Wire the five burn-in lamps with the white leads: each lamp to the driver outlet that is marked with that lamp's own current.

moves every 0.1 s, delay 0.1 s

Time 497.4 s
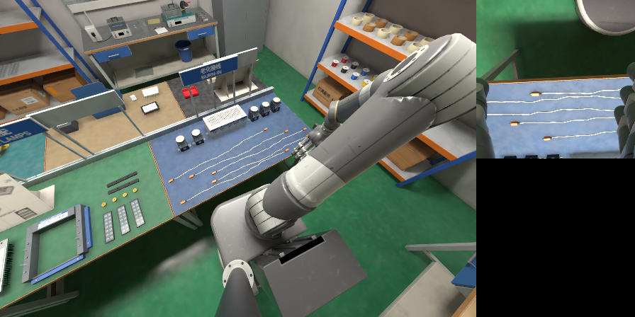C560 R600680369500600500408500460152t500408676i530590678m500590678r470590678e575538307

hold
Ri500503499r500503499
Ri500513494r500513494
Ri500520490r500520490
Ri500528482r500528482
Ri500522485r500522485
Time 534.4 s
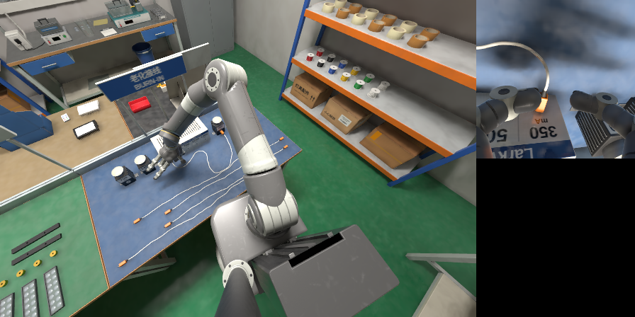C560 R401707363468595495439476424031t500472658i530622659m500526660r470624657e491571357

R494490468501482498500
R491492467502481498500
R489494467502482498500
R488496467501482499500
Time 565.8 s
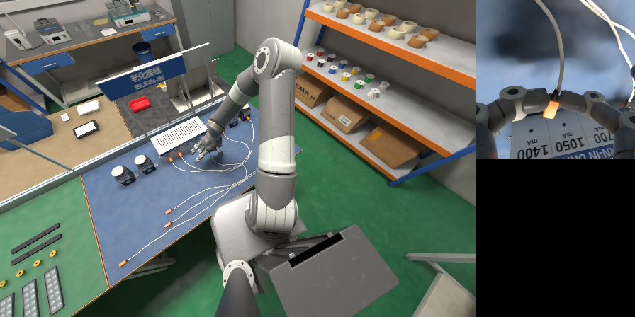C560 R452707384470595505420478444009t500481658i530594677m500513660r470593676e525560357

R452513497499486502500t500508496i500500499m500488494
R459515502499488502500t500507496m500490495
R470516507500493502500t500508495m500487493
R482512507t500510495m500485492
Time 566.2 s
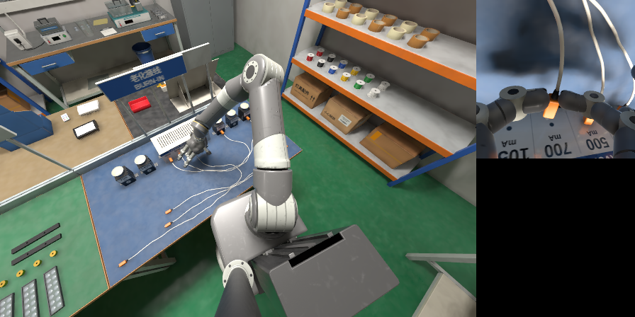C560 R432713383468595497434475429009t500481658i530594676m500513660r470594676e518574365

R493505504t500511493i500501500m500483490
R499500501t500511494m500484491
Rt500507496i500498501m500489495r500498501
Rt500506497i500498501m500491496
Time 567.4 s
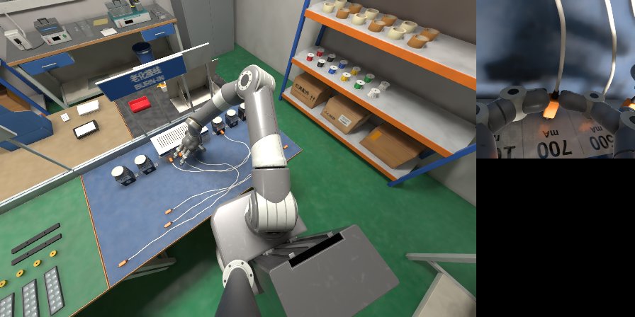C560 R424716388467594495436475428009t500481658i530594677m500513660r470594677e515583368

R494500508t500509495m500486493
R494499509t500511494m500484491
R494499509t500512493m500482489
Rt500513492m500480488
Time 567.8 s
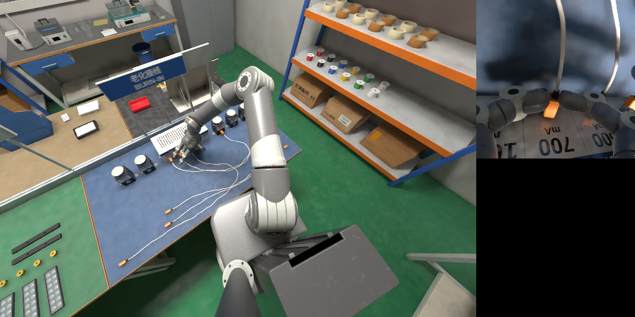C560 R423716390467594496436475428009t500481657i530594676m500513659r470594676e514584369

R496499506t500514492m500478487
hold
hold
R498499503
R499499501
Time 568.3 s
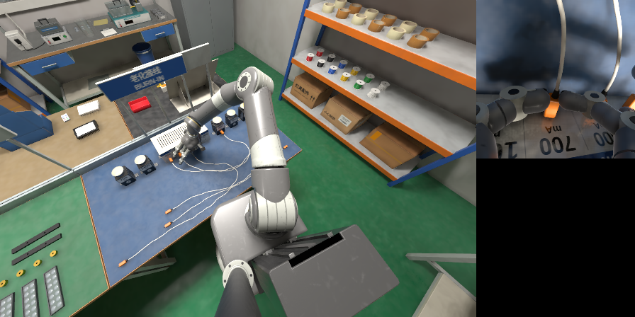C560 R423716390468594496436474428009t500482657i530595676m500513660r470594676e514584369

R500500500
R501500499
hold
hold
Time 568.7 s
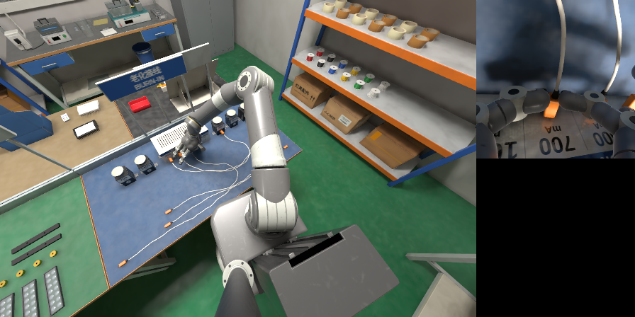C560 R423716390467594496436475428008t500482658i530595676m500513660r470594676e514583368

Rt500512492i500499500m500481488r500500501
Rt500513492m500480488
hold
Rt500509495i500498501m500486493r500497501
Rt500506496m500491495
Ri500499501r500499500
Ri500501500
Rt500505498m500493497
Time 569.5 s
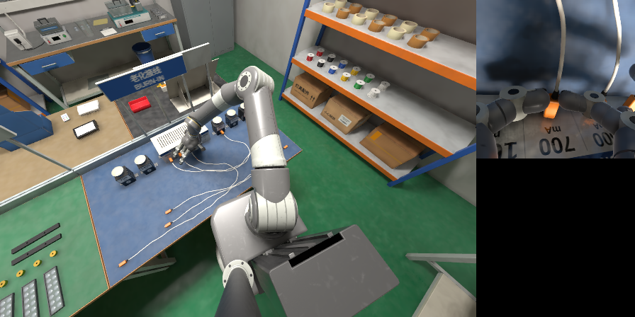C560 R423716390467594496436475427009t500481657i530593677m500513660r470592677e514583368

Rt500502499i500500499m500497499
Rt500499500i500499500m500501500r500499500
Rt500498500m500502500
Rt500496500m500503500
hold
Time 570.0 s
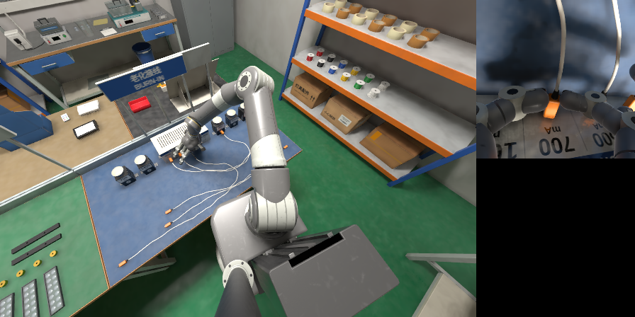C560 R423716390467594496436475427012t500480658i530592677m500515660r470592677e514584368

Ri500504499m500503500r500505498
Rt500501500i500513494r500515493
Rt500501500i500517491m500502500r500520489
Ri500517490r500517490
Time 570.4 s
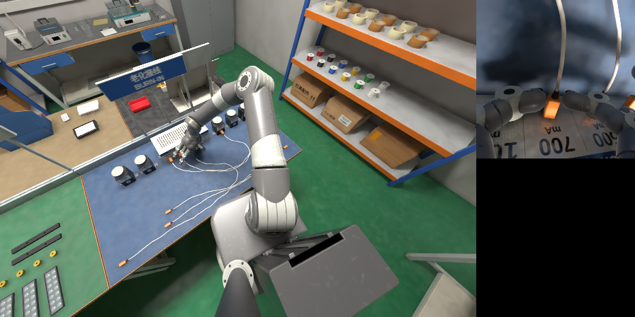C560 R423716390467594496436475428017t500477658i530597675m500518660r470597675e514583368

Ri500516489r500516490
Ri500513491r500511492
Ri500510493r500510492
Ri500507495
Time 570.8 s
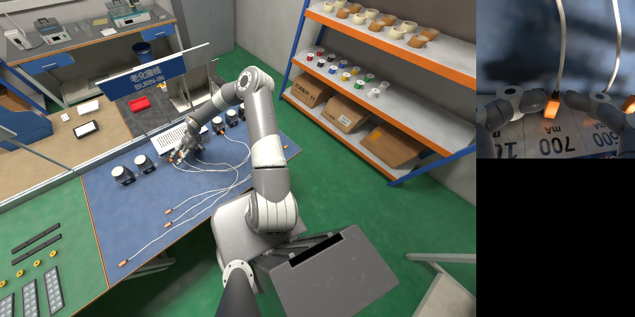C560 R423716390467594496436475428017t500478658i530617663m500519660r470619662e514583368

Ri500504497r500505496
R504493495t500493500i500502498m500508500
R511483489r500505496e513482494
R513477481501495500500r500504496e515478492
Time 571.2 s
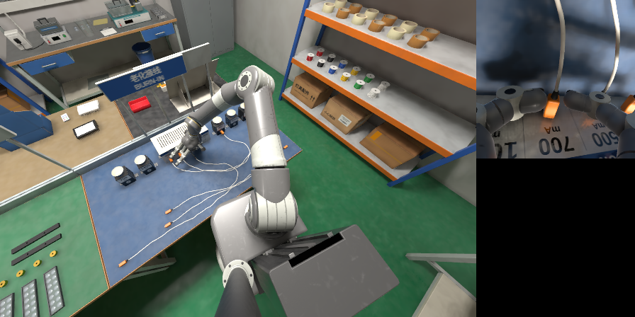C560 R424715389467594496436475428019t500478658i530624658m500520660r470621661e515582368

R509478472501488499500i500503497e510480492
R502483466501483498500e505486494
R497488463501481498500
R496491462502481498500
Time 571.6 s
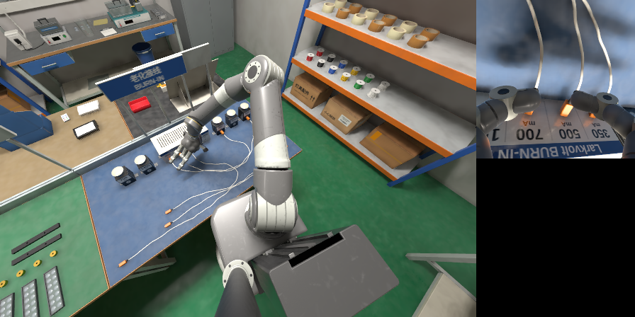C560 R428706378469595493448477418032t500472657i530622659m500527660r470624657e520573365

R494493462502481498500
R493495461502481498500
R492496462502481499500
R492497462502482499500
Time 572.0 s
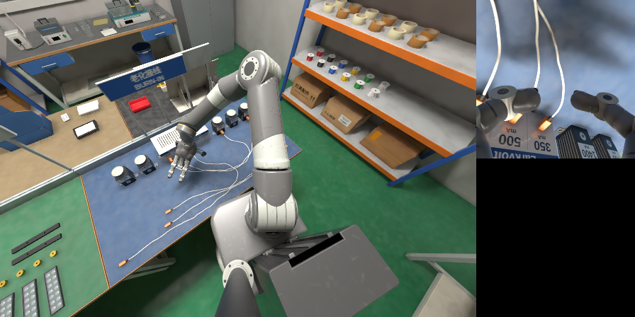C560 R426702360475596488474481405032t500471658i530622659m500527660r470625657e515569362

R492498462501482499500
R491499462502481499500
R491501463502481499500
R490501462502482500500
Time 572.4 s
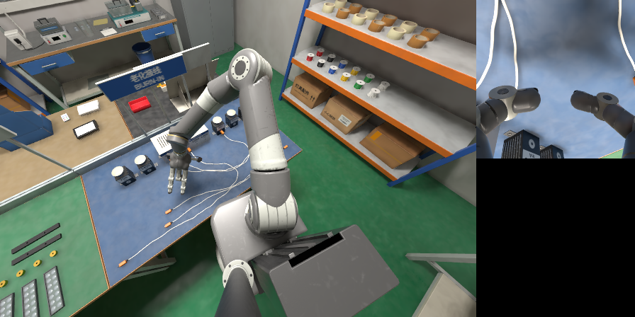C560 R422702343480597485502485401032t500471658i530622659m500527660r470625657e508567359

R490502462502482500500
R490502463502482500500
R490504463502481500500
R490505463503481501500e475505494
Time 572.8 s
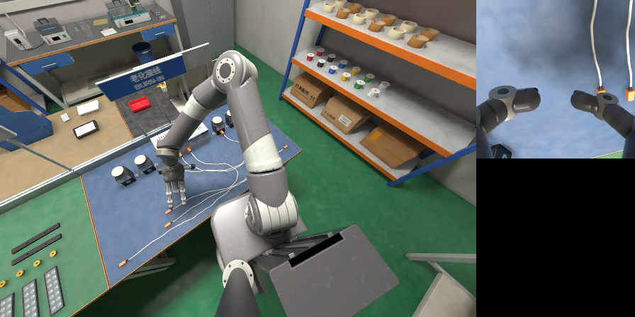C560 R418703327485597483530488405032t500471658i530622659m500527660r470625657e498567357

R489506463503482501500e474506493
R489507463502482501500e472507491
R489509464502482501500
R490513469502484501500
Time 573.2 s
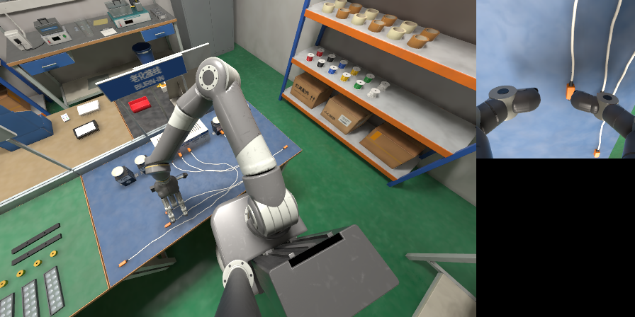C560 R413706310488598483556492417032t500471658i530622659m500527660r470625657e485570353

R492517475501488501500
R495514484500493501500
R498506493
R501501499500500500500
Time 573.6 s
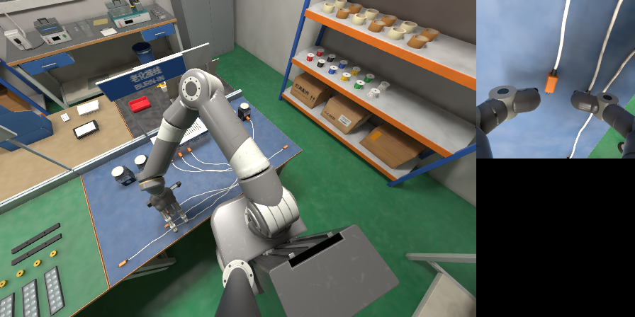C560 R410712299490598483571495429032t500471658i530622659m500527660r470625657e475574349

hold
hold
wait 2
R499499500
hold
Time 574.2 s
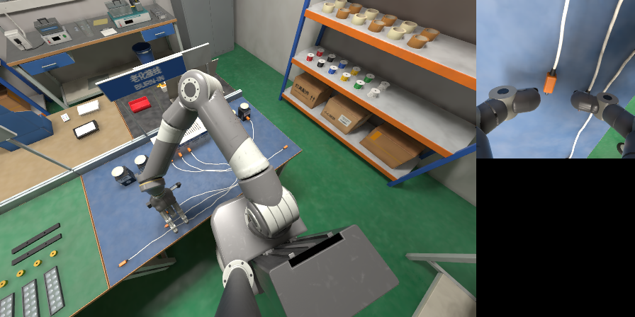C560 R410712299491598483571495429032t500471658i530622659m500527660r470625657e474574349

hold
hold
R501508501t500502500i500502498m500498499
R501516501t500504499i500499500m500496498r500495504
R500519501500499500500t500502500i500502498m500499499r500500501
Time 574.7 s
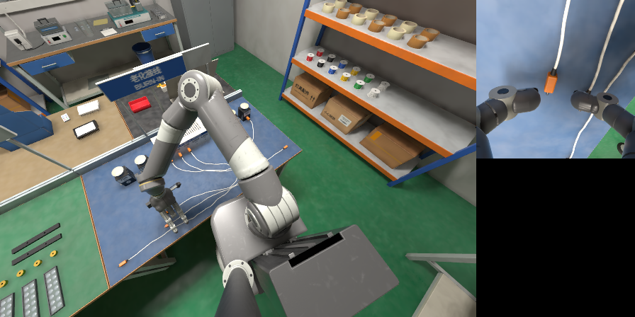C560 R410713299491598483571495429032t500472658i530622659m500526660r470625657e474575349

R500519501t500502500i500502498m500497499r500497503
R501516499t500502500i500500499r500495505
R500512500i500498502r500492506
R500506500i500497502m500498500r500492506
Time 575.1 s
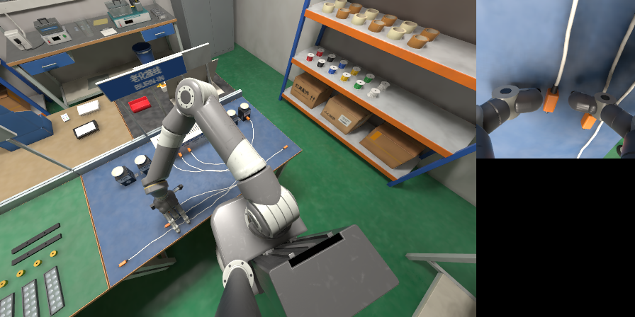C560 R410722299491598483571494430026t500474657i530619662m500523659r470622660e470580349

Rt500499500i500508493m500500501r500506495
Rt500501500i500506495m500498500r500504497
Ri500503497m500498500r500498501
Ri500499501m500497499r500495504
